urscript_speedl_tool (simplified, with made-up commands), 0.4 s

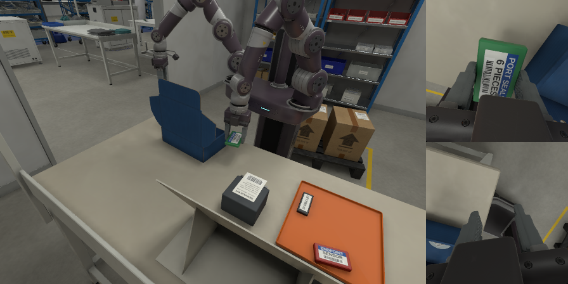R -260 391 1164, 0 100 0, 11 0 99, 48. L 111 475 736, 1 100 -1, -93 1 37, 58. Base. Camera 592, 2 56 83, 100 -4 0

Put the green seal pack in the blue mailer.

right: speedl(in_tool([0.000, 0.000, 0.000, 0.00, 0.00, 0.00]), a=5)
right: rq_move(124)
left: speedl(in_tool([-0.046, 0.226, -0.005, 0.01, 0.00, 0.44]), a=5)
left: rq_move(113)
set_base([0.000, 0.000, 0.000])
